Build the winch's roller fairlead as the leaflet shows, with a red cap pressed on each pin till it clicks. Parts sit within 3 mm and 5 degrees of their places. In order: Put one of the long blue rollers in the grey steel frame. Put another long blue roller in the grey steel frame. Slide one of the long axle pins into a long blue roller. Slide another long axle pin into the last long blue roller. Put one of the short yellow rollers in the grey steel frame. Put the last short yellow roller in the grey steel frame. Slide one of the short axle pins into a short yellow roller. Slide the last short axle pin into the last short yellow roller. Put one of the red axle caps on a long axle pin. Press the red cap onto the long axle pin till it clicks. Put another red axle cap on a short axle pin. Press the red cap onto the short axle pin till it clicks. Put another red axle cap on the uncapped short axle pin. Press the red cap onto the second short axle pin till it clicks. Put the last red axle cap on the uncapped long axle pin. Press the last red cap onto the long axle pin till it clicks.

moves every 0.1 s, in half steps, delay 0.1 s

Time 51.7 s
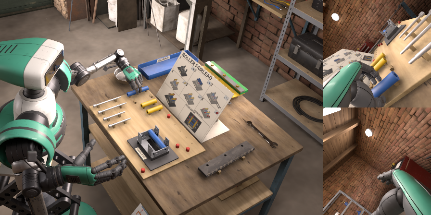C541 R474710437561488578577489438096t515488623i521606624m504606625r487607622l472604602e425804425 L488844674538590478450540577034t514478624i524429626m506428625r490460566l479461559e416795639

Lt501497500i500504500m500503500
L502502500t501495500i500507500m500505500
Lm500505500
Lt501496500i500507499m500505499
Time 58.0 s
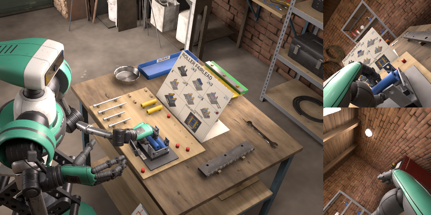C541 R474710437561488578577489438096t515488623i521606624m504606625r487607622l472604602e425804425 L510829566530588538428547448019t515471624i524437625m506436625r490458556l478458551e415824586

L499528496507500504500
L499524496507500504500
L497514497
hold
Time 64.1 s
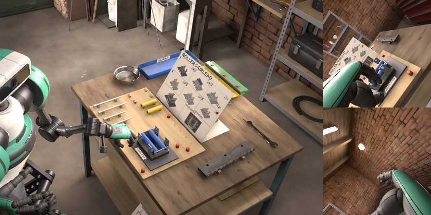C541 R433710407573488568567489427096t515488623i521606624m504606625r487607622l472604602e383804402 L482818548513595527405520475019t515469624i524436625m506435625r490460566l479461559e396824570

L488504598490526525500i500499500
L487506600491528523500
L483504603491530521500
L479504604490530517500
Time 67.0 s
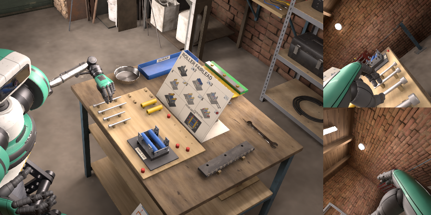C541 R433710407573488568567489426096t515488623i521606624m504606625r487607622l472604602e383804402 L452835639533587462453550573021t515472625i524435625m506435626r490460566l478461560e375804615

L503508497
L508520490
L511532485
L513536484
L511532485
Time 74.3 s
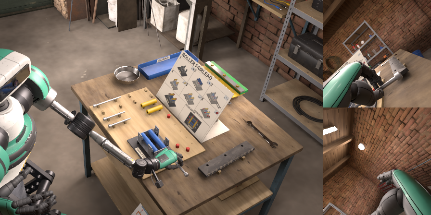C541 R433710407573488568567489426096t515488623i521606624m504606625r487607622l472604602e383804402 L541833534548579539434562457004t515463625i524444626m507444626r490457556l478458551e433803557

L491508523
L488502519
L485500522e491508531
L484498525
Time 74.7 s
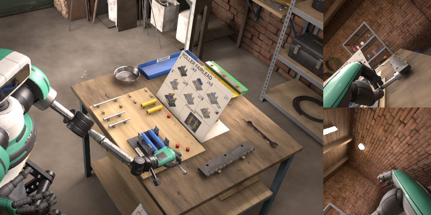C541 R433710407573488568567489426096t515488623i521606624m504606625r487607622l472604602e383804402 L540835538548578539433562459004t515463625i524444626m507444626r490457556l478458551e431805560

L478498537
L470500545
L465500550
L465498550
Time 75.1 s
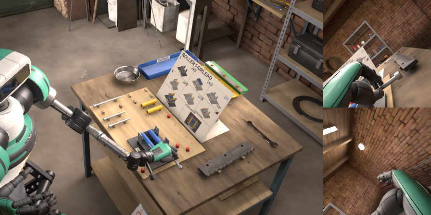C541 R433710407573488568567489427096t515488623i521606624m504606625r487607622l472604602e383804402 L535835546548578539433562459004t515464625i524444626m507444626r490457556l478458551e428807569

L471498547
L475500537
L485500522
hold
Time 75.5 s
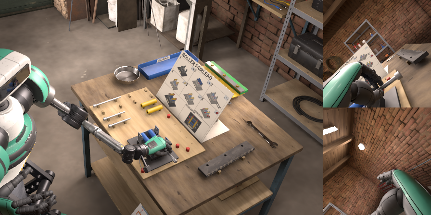C541 R433710407573488568567489427096t515488623i521606624m504606625r487607622l472604602e383804402 L529835554548578539433562459004t516464625i524444626m507444626r490457556l478458551e422810578

hold
hold
hold
hold
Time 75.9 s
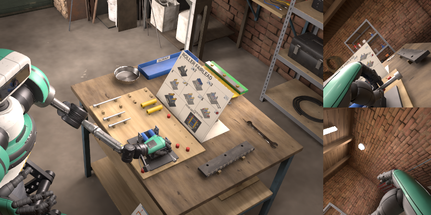C541 R433710407573488568567489426096t515488623i521606624m504606625r487607622l472604602e383804402 L529835555548578539433562459004t516464625i524444626m507444626r490457556l478458551e422810579

hold
hold
hold
Lt501484494i498506497m499507496
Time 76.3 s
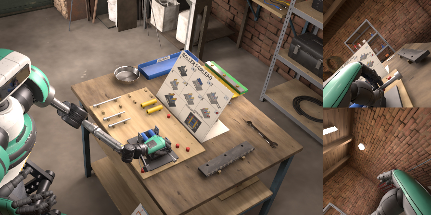C541 R433710407573488568567489426096t515488623i521606624m504606625r487607622l472604602e383804402 L529835555548578539433562459004t516464625i524444626m507444626r490457556l478458551e422810579

Lt500493498i499503499m499503499
Lt500501500i500499500m500499500
Lt500501500
Lt500501500i500498500m500498500
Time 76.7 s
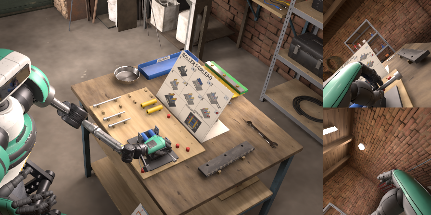C541 R433710407573488568567489426096t515488623i521606624m504606625r487607622l472604602e383804402 L529835555548578539433562459007t515465625i524443626m507443626r490457556l478458551e422810579

Lt500502500i500498500m500498500
Lt500504500i500495500m500495500
Lt500508500i500492500m500491500r500502504l500500503
Lt500506500r500501504l500501504
Lt500503499r500502507l501502506
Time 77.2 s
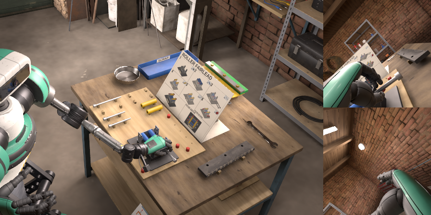C541 R433710407573488568567489426096t515488623i521606624m504606625r487607622l472604602e383804402 L529834555548578539433562459017t515470625i524438625m507438626r490458557l478458552e422810579

Ll501501503
Lr500501505l500500502
Lr500500502l500500502
L496490491r500500502
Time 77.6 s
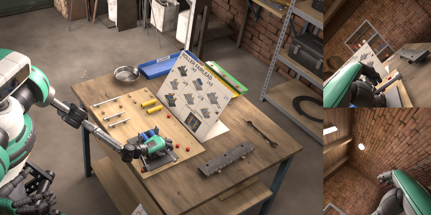C541 R433710407573488568567489426096t515488623i521606624m504606625r487607622l472604602e383804402 L529834555548578539433562459024t515473624i524434626m507433626r490460564l478460557e422810579

L492478477
L507480447502496501500
L527496419507490504500l500501501
L544512404510486506500
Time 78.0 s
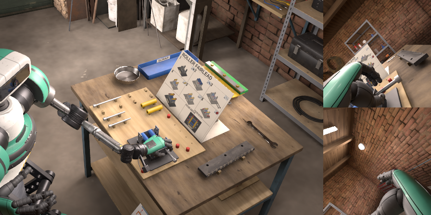C541 R433710407573488568567489426096t515488623i521606624m504606625r487607622l472604602e383804402 L529832550548578540433562459024t515473624i524434626m507433626r490460566l478460559e423810576

L546522406512488505500l501501501
L538526441507492504500
L527532483505496503500
L513526509
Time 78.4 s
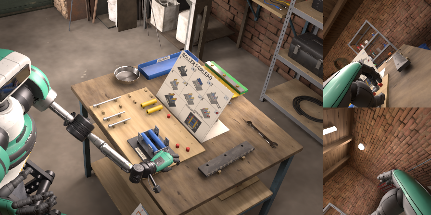C541 R434711406573488568567489426096t515488623i521606624m504606625r487607622l472604602e383804402 L537835533541577549434562458024t515473624i524434626m507433626r490460566l479461560e433802552

hold
hold
hold
L493498514498500500500
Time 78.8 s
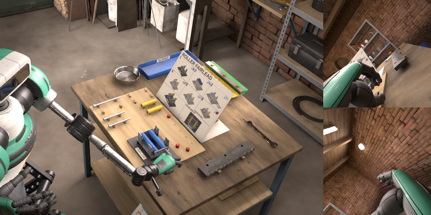C541 R433710407573488568567489426096t515488623i521606624m504606625r487607622l472604602e383804402 L538839534540576550434562458024t515473624i524434626m507433626r490460566l479461560e434800549

L485498529
L477498541
L474496544m499501500e483524556
L474496544
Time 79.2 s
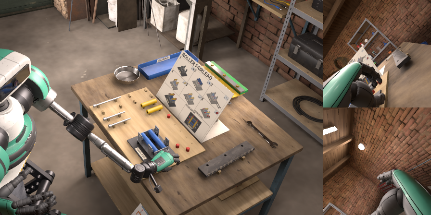C541 R433710407573488568567489427096t515488623i521606624m504606625r487607622l472604602e383804402 L535838540540577549434562457024t515473624i524434626m507433626r490460566l479461560e431805558

L473498540
L477500533
L482500527500498502500
L485500522
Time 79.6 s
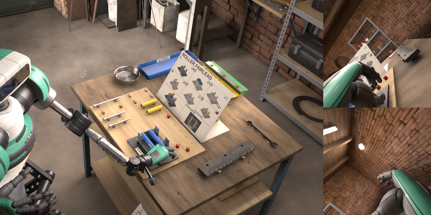C541 R433710407573488568567489427096t515488623i521606624m504606625r487607622l472604602e383804402 L531838547540577549434562458024t515473624i524434626m506434626r490460566l479461560e428808566

L487500520
L491500513
hold
Lm500499500
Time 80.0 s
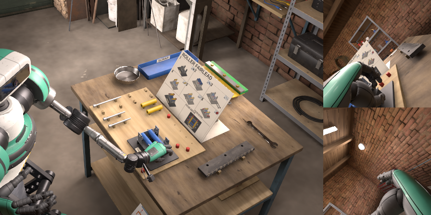C541 R433710407573488568567489426096t515488623i521606624m504606625r487607622l472604602e383804402 L528838550539577550434561457024t515473624i524434626m506434626r490460566l479461560e426809569

Lm500499499
hold
L500494494t500499500i500502500m500501500
L505482480t500493499i499504499m500504499r500500498l500499499
L505458470t501487497i499507498m500507498r500500497l500500497
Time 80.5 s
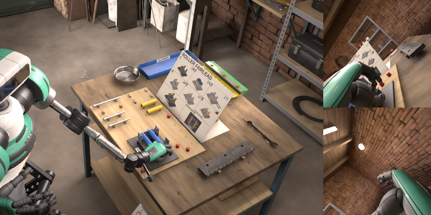C541 R433710407573488568567489426096t515488623i521606624m504606625r487607622l472604602e383804402 L528838550539577550434561457024t515473624i524434626m506434625r490460566l479461560e426809569

L499426471t500501500i500499500m500499500r500500501l500500501
L488410486499506504500r500500501l500500501
L475414508495514512500t499507502e498496548
L466436529490522519500m500499501
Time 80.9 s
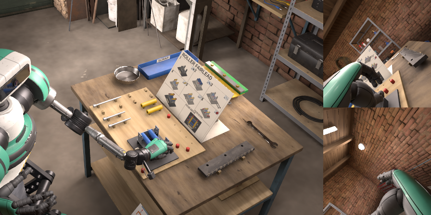C541 R433710406573488568567489426096t515488623i521606624m504606625r487607622l472604602e383804402 L528825545539578549433561458018t516469623i524436625m506436624r490460566l479461559e428808568

L463460542488526524500
L463480549488528526500
L463490551488528526500
L463494551488528526500
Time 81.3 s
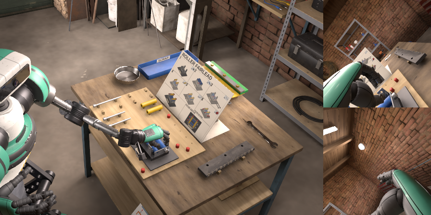C541 R433710407573488568567489427096t515488623i521606624m504606625r487607622l472604602e383804402 L521816552534586537418547467022t515472625i524435625m506435625r490460566l479461559e423808583

L465496550488530526500
L465496550488530526500
L466496552488528526500
L465496550486528526500e468472562
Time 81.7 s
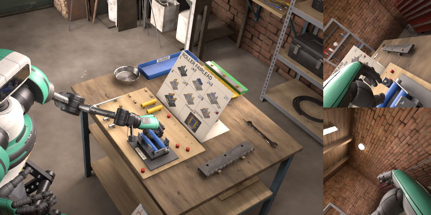C541 R433710407573488568567489427096t515488623i521606624m504606625r487607622l472604602e383804402 L513816562524594524406529482022t515472625i524435625m506435625r490460566l479461559e416806597

L465496550486528526500
L464496553486528526500
L462498553488528524500
L461500556488530524500
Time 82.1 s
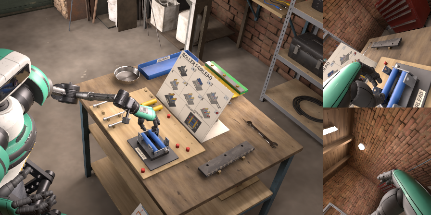C541 R433710407573488568567489427096t515488623i521606624m504606625r487607622l472604602e383804402 L506815572510599512401510499022t515472625i524435625m506435625r490460566l479461559e410801608

L459500556488532524500
L456502561485532522500
L452502564486532518500
L448506569485532514500
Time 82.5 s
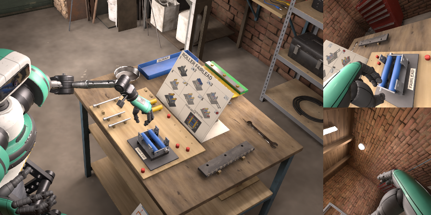C541 R433710407573488568567489427096t515488623i521606624m504606625r487607622l472604602e383804402 L497815583496600503402495521022t515472625i524435625m506435625r490460566l479461559e403795617

L443508575486534512500
L438512582485536508500e451504510
L434516587486536502500
L430520588484534496500
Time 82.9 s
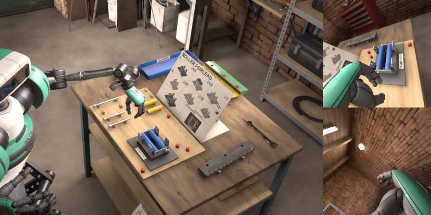C541 R433710407573488568567489427096t515488623i521606624m504606625r487607622l472604602e383804402 L486817598488599495410491544022t515472625i524435625m506435625r490460566l479461559e393793622

L426524591485530489500
L426528591485526481500
L428530589486524477500
L429532584487520472500
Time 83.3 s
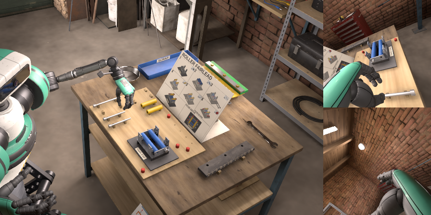C541 R433710407573488568567489427096t515488623i521606624m504606625r487607622l472604602e383804402 L472821616494599486422504562022t515472625i524435625m506435625r490460566l479461559e381798620

L430534582486518469500
L432536579486516469500
L434534581486516469500
L434536579486516469500
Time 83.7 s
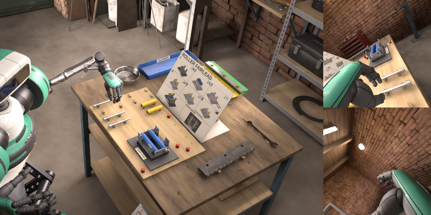C541 R433710407573488568567489427096t515488623i521606624m504606625r487607622l472604602e383804402 L459827633513596476433527570022t515472625i524435625m506435625r490460566l479461559e374803616

L435540577486518469500e509478520
L446540563489514474500e514468531
L464538544494510483500e519470524
L481532521496506493500e518484512
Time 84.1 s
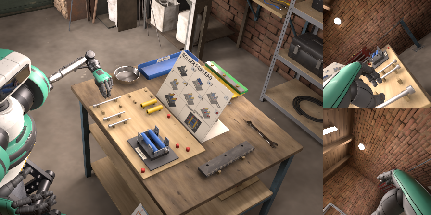C541 R433710407573488568567489427096t515488623i521606624m504606625r487607622l472604602e383804402 L447833648530588464449547572022t515472625i524435625m506435625r490460566l479461559e375799619

L494518508
hold
hold
hold
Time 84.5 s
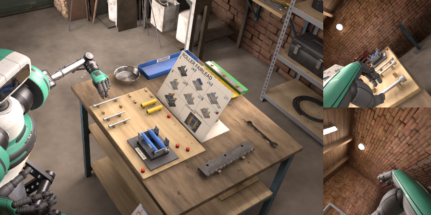C541 R433710407573488568567489426096t515488623i521606624m504606625r487607622l472604602e383804402 L445837651533586462453550573022t515472625i524435625m506435625r490460566l479461559e378797621

L502514493
L507526486
L510534481
L510530483
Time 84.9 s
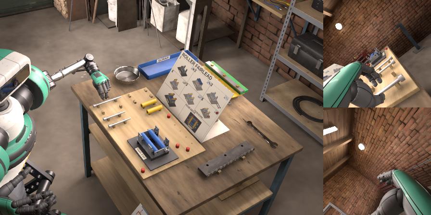C541 R433710407573488568567489426096t515488623i521606624m504606625r487607622l472604602e383804402 L445840650532587462453550573022t515472625i524435625m506435625r490460566l479461559e378798620

L507520488
hold
hold
hold
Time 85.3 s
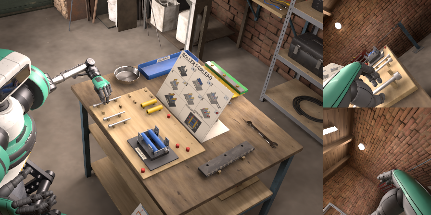C541 R433710407573488568567489426096t515488623i521606624m504606625r487607622l472604602e383804402 L447844647532587462453550573022t515472625i524435625m506435625r490460566l479461559e379800618

Lt500494500i500505500m500505500
hold
Lt500494500i500505500m500505500
Lt500495500i500505500m500505500
Lt500495500i500505500m500505500
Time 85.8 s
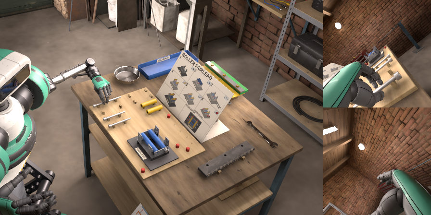C541 R433710407573488568567489426096t515488623i521606624m504606625r487607622l472604602e383804402 L447844647532587462453550573009t515465625i524441625m506441626r490460566l479461559e379800618

Lt500500499i500505500m500506500
Lt500496499i499502500m500502499
Lt501489496i499504498m500504497r500500498l500500499
Lt502482494i498507497m499507496r500500497l501500497
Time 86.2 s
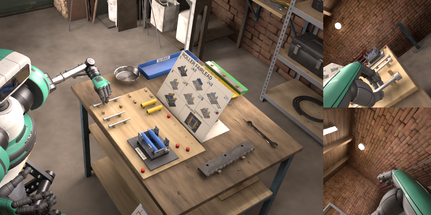C541 R433710407573488568567489426096t515488623i521606624m504606625r487607622l472604602e383804402 L447844647532587462453550573007t515465625i524443626m506443626r490460566l479461559e379800619

Lt502482494i499508497m499508496r500500497
Lr500500497l501500497
Li498508497r500500497
Lr500500497l500500498
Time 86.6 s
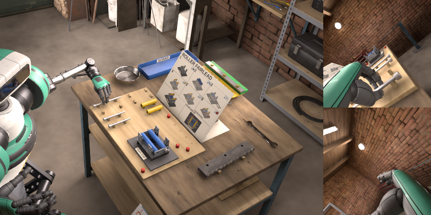C541 R433710407573488568567489426096t515488623i521606624m504606625r487607622l472604602e383804402 L447844647532587462453550573005t515463624i524443626m506443625r490460562l479461556e379800618

Lr500500497l500500498
hold
L500496500r500499498l500499498
L500480500
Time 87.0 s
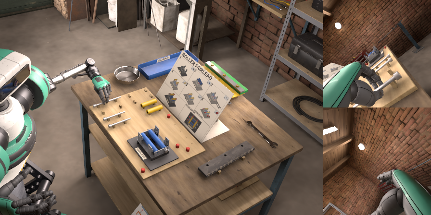C541 R433710407573488568567489426096t515488623i521606624m504606625r487607622l472604602e383804402 L447844647532587462453550573005t515463624i523443626m506443625r491460558l479460553e379800618

L501460496
L517442477r499499499l500499499
L535432452
L552434431
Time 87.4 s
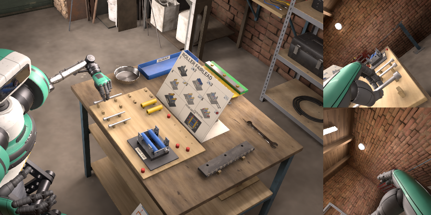C541 R433710407573488568567489426096t515488623i521606624m504606625r487607622l472604602e383804402 L449836644532587462453550573005t515463624i523443626m506443625r490459557l478459552e376800618

L560442421500498500500r500499499l500499499
L565450415501492504500e491520480
L565454413502484510500
L560462419502476516500
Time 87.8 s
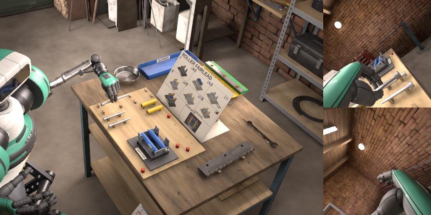C541 R433710407573488568567489426096t515488623i521606624m504606625r487607622l472604602e383804402 L461825628531588464449547572005t515463624i523443626m506443625r490458556l478458551e374805614

L552470429503470520500
L546476439504466522500
L545480443505466521500
L544482445505466521500
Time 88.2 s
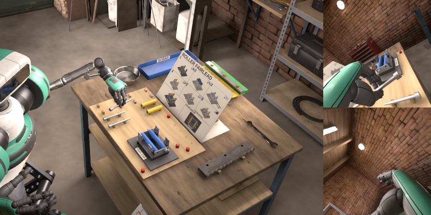C541 R433710407573488568567489426096t515488623i521606624m504606625r487607622l472604602e383804402 L471819614525593473429537561005t515463624i523443626m506443625r490458556l478458551e372806612

L544482445505466521500
L542482446505464521500
L543482443505466521500
L543482443505466521500
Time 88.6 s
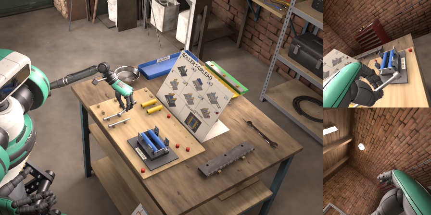C541 R433710407573488568567489426096t515488623i521606624m504606625r487607622l472604602e383804402 L479816603515597482412522543005t515463624i523443626m506443625r490458556l478458551e374804614

L547482441505466521500t501484494r500499499
L548482438505464519500
L549482434506464517500
L552484431505462513500e584472507
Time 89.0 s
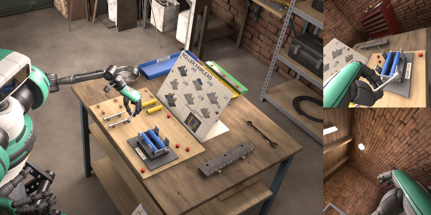C541 R433710407573488568567489426096t515488623i521606624m504606625r487607622l472604602e383804402 L488813591504599488403507522005t515463624i523443626m506443625r490457556l478458551e384798620

L554486428507462511500e594482488
L559490423508462506500e601498468
L561492416509462502500e605512444
L565496407509462496500
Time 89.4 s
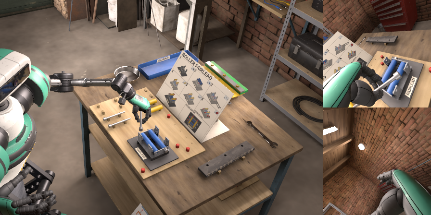C541 R433710407573488568567489426096t515488623i521606624m504606625r487607622l472604602e383804402 L499811577500600495400499496005t515463624i523443626m506443625r490457556l478458551e403794618

L566498403512464491500
L566502403514466484500
L564506403515470478500
L563510406516474473500
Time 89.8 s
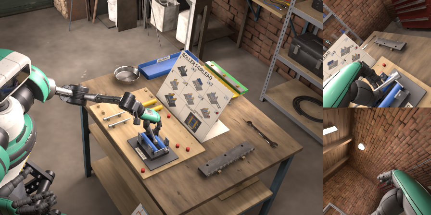C541 R433710407573488568567489426096t515488623i521606624m504606625r487607622l472604602e383804402 L512811558507600504405508471005t515463624i523443626m506443625r490457556l478458551e422798601

L561512406518476473500
L559516408517476471500
L559520408515478471500
L552536421514480474500
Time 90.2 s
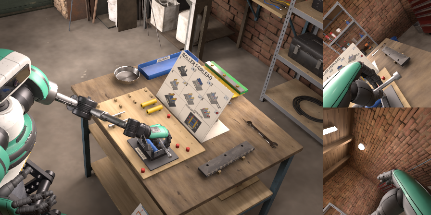C541 R433710407573488568567489426096t515488623i521606624m504606625r487607622l472604602e383804402 L525813540524595519415530457005t515463624i523443626m506443625r490457556l478458551e433799582

L541552436513484478500
L524572463509490487500e505502447
L511580485504494493500
L500574502500498498500
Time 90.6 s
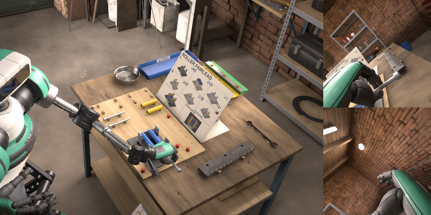C541 R433710406573488568567489426096t515488623i521606624m504606625r487607622l472604602e383804402 L533824529534590529424544452005t515463624i523443626m506443625r490457556l478458551e437798565

L497558505
L497532503
hold
hold
